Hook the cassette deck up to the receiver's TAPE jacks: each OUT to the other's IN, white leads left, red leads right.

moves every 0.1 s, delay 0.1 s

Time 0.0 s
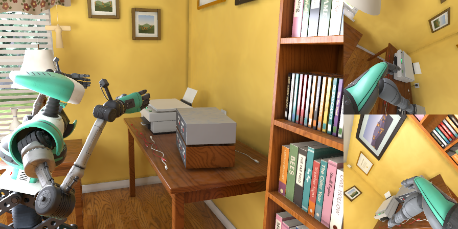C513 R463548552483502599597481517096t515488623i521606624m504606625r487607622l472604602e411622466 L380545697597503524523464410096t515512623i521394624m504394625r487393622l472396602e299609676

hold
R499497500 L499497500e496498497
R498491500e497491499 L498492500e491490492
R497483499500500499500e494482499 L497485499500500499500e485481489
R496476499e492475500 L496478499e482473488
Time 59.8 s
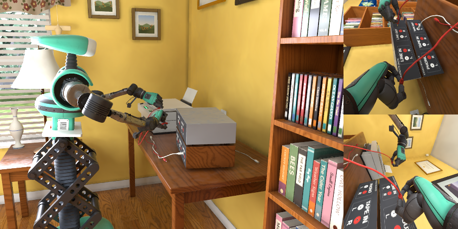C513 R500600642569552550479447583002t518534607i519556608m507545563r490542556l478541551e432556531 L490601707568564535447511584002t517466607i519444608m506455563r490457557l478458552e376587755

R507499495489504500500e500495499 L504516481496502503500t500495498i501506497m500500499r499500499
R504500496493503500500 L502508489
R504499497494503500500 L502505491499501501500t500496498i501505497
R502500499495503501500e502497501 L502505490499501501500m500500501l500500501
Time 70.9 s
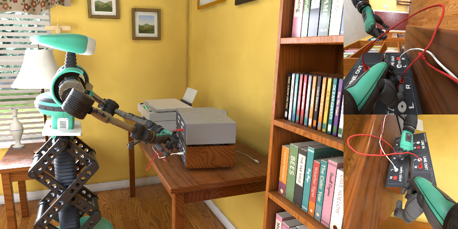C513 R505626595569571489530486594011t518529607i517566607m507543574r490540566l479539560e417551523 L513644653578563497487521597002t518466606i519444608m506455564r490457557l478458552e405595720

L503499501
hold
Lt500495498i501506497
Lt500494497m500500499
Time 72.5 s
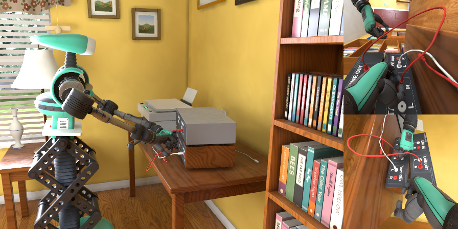C513 R505626595569571489530486594011t518529607i517566607m507543574r490540566l479539560e417551523 L512644653578563501482520596001t518466607i518444608m506455563r490457556l478458551e402598719

L504500500500498500500t500496498
L504500500
L504500500
L504499501
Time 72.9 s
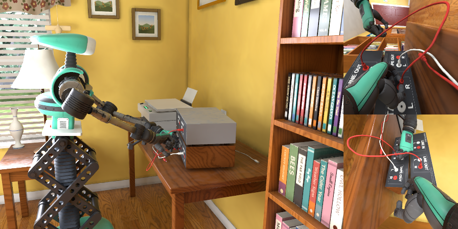C513 R505626595569571489530486594011t518529607i517566607m507543574r490540566l479539560e417551523 L513644653577563503480520596002t518466606i519444608m506455564r490457557l478458552e403599717

L505499501t500495497i501506497
L505499501t500494497m500500499r500500499
L505500501t500493497i501507497l500500499e506494501
Lt500492496i501508496e504495502
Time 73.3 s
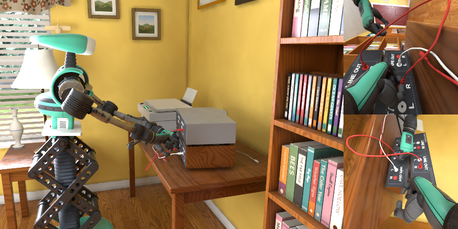C513 R505626595569571489530486594011t518529607i517566607m507543574r490540566l479539560e417551523 L515644653578563503480520596001t518466606i519444607m506455563r490457557l478458551e404597717

Lt500491496i502508496
hold
hold
hold
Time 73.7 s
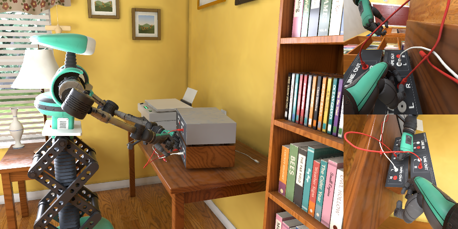C513 R505626595569571489530486594011t518529607i517566607m507543574r490540566l479539560e417551523 L515644653578563503480520596001t518466607i520445607m506455563r490457556l478458551e405596717

hold
hold
hold
hold
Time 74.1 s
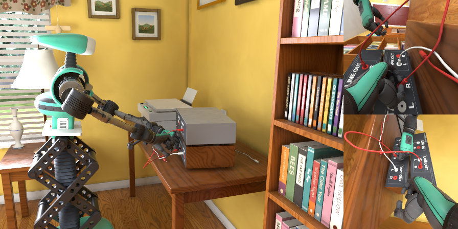C513 R505626595569571489530486594011t518529607i517566607m507543574r490540566l479539560e417551523 L515644653578563503480520596001t517466607i520445607m506455563r490457556l478458551e405596717

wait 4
L498499500
L494499500
L487499500500499500500t502492496i500506497
L482498501500498500500t502495497i499504498
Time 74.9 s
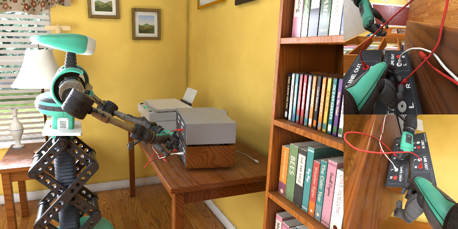C513 R506626595569571489530486594011t518529607i517566607m507543574r490540566l479539560e417551523 L513643653578563503480520596000t517465607i520445608m506455563r490457556l478458551e402599718

L479498508500495501500t502496498i499503499
L480497516501492501500i500503498m500500501l500500501
L482499526502488502500t501496498i501504498
L485499532502485502500t500495498i501505498m500499500
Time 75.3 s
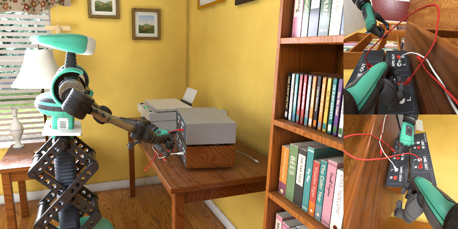C513 R505626595569571489530486594011t518529607i517566607m507543574r490540566l479539560e417551523 L504642661575565514467518592000t519462605i519448606m506455564r490457556l478458551e389608717

L486499536502482502500t500496498i501504498m500500499l501500500
L485499538503481503500t499498502i500501502m500501511r500503510l501503508
L484500539503480503500t499498502e474513489
L485499539503480503500t499497501e480507498
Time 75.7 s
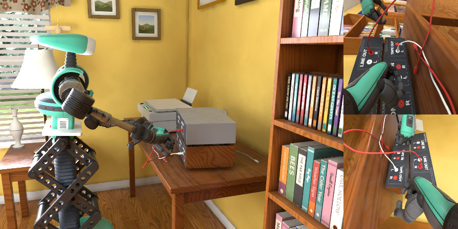C513 R505626595569571489530486594011t518529607i517566607m507543574r490540566l479539560e417552523 L498642677566566535443514581000t517460607i519448609m506457573r490460565l479462559e377615713

L488500540503481502500t500499499i500502499e485504502
L494500527502488501500t500498499i500504498m500500498r500499499l500499499
L498500511m500500497r500500497l501499498
L500499500500499500500i501503498m500500497r500500497l501500497
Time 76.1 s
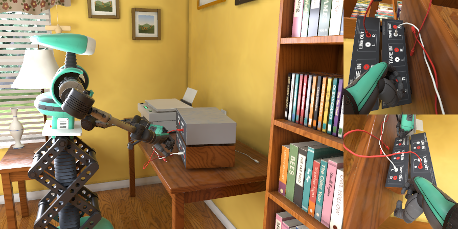C513 R505626595569571489530486594011t518529607i517566607m507543574r490540566l479539560e417552523 L495642687560566545432512572000t517460607i519449608m507456572r490460564l479461558e373616714

Lm500500497r500500497l500500497
Lt501497498m500500497
Lr500499498l500499499
hold
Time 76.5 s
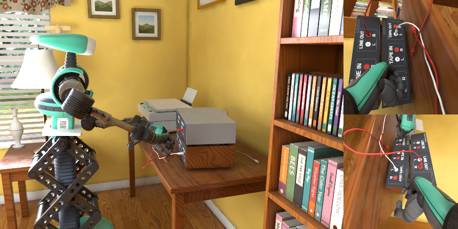C513 R505626595569571489530486594011t518529607i517566607m507543574r490540566l479539560e417552523 L495642687559566546432512572000t518460606i520449608m507456569r490460561l478461555e373616713

Lt500498499i500502499
hold
L501499498t500501499i500499499m500500501r500500501
L502499494501501500500t500506500i499492500m500500502r500500502l500500502
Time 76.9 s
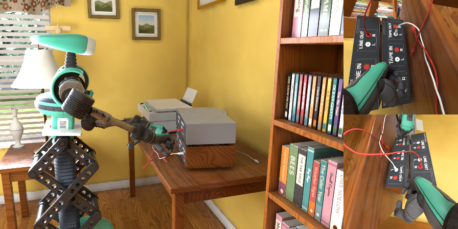C513 R505626595569571489530486594011t518529607i517566607m507543574r490540566l479539560e417552523 L495642686559566546432512572000t517461606i519449608m507456569r490459561l479460555e373616713

L504500487502503501500t500510501i498487500m500501504r500501505l500501504e509497502
L506500480503505501500t500510502i498488500m500501504e516494505
L510500472504507502500t500506501m500500502r500500502l500500502e521493501
L512500465504508502500t500502499m500499502r500500501
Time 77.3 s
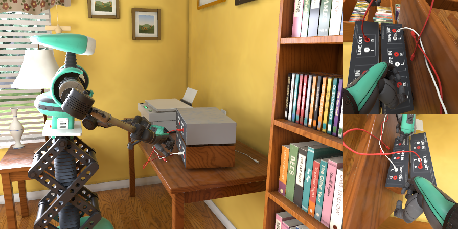C513 R505626595569571489530486594011t518529607i517566607m507543574r490540566l479539560e417552523 L498642677562565544437507578010t517471607i518435607m507457573r490460566l478461559e379614713

L512503462504509502500
L512508463505509502500
L509514472504506502500
L506518481502504501500
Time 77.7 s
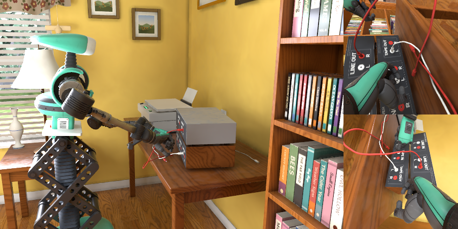C513 R505626595569571489530486594011t518529607i517566607m507543574r490540566l479539560e417552523 L503646664564564542445500584011t517471606i517435607m507456574r490460566l478460559e387612707

L503517490
L502512495
L500506498
L500502499
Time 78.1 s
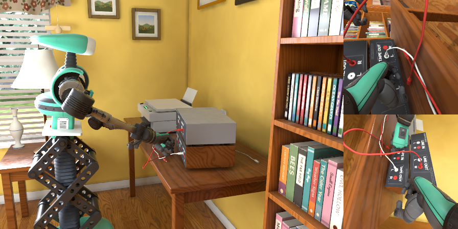C513 R505626595569571489530486594011t518529607i517566607m507543574r490540566l479539560e417552523 L503650661565564541446500584011t517471606i517435607m507456574r490460566l478460559e388612705

hold
L500500500
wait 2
L499502501500501500500
L499504501
L499507502500502500500
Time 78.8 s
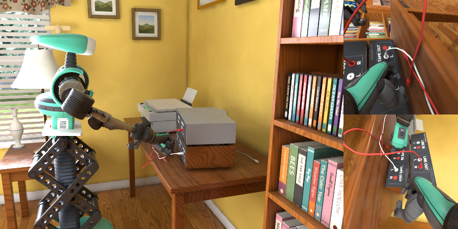C513 R505626595569571489530486594011t518529607i517566607m507543574r490540566l479539560e417552523 L503651662565564541447500585011t517471606i517435607m507456574r490460566l478460559e388612705

L499509501500503500500
L500511501
L500511500
L500509500
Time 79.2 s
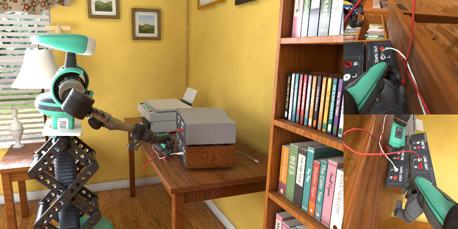C513 R505626595569571489530486594011t518529607i517566607m507543574r490540566l479539560e417552523 L503655662566564539449500586011t517471606i517435607m507456574r490460566l478460559e388612706

L500505500
L500503500
hold
Lt501500501
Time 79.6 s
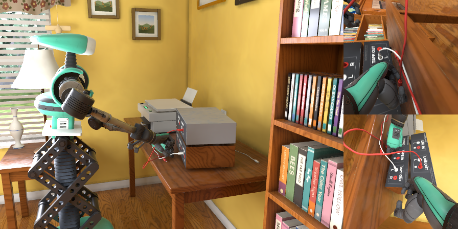C513 R505626595569571489530486594011t518529607i517566607m507543574r490540566l479539560e417552523 L503657662566564539450500586011t517471606i517435607m507456574r490460566l478460559e388612705

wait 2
L500500501t501496501i501505501
L500499501
L500499501500499500500t501496500i501505500
L500500500i500506500
Lt500498500i500506500
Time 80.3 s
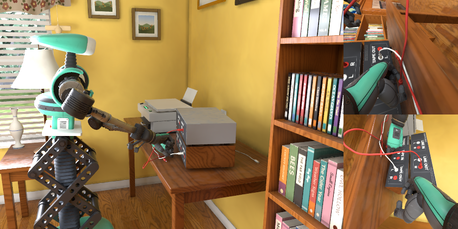C513 R505626595569571489530486594011t518529607i517566607m507543574r490540566l479539560e417552523 L503656662566564539449500586004t517467606i518440608m507456574r490460566l478460559e388612705

Lt500498500i500505500
Lt500501499i500502498
Lt501497497i501504496m500500498r500500498l501500499
Lt501493496i502507495m500500497r500500497l501500497
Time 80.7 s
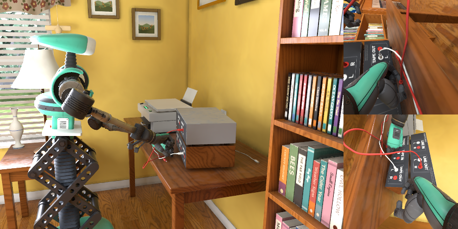C513 R505626595569571489530486594011t518529607i517566607m507543574r490540566l479539560e417552523 L503657662566564539449500586002t517467606i519443607m507456574r490460566l479460559e388612705

Lt501494497i501505497m500500497
Lt500498499i500503499m500500497r500500497l501500497
Lt500499499m500500497r500500497
L500499500m500500497r500500497l500500498
